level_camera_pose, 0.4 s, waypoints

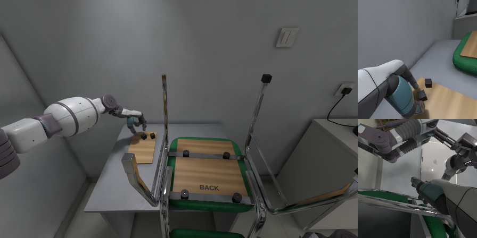R 320 702 213, -69 37 62, -72 -33 -61, 0, tips 83 118 98, 33 101 130, 7 105 137. L -237 583 698, 21 96 -16, -61 0 -80, 21, tips 22 -29 153, 22 -87 155, 8 -54 92. Base. Head 0 35. Camera 1399, 0 58 81, 100 0 0
R580676303431537562428467439000t500500500i500500500m500500500 L441646425521596484439500420021t500500500i500500500m500500500 B500500500 E500500

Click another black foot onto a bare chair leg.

R580676303430537561428466439000t501500500 L444653426520597484439500421022 B499500500
